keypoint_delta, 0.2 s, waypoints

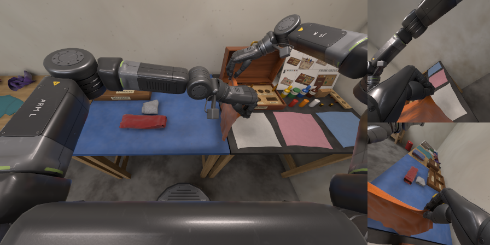R 226 345 504, -14 99 2, -98 -14 17, 0, tips 15 40 126, 20 55 127, 4 51 126, -13 47 122, -27 49 110. L 225 345 278, 47 88 1, -88 47 0, 0, tips 15 -42 126, 22 -48 125, 3 -50 127, -13 -47 122, -28 -49 110. Base. Head 0 54. Camera 621, 0 82 57, 100 0 0

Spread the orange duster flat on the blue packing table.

R487512499506500500506501501t503525490i499484494m500494497r500501500l500501500 L490513499502500499502500499t502476491i498513495m502508496r500500500l500500500 B500500500
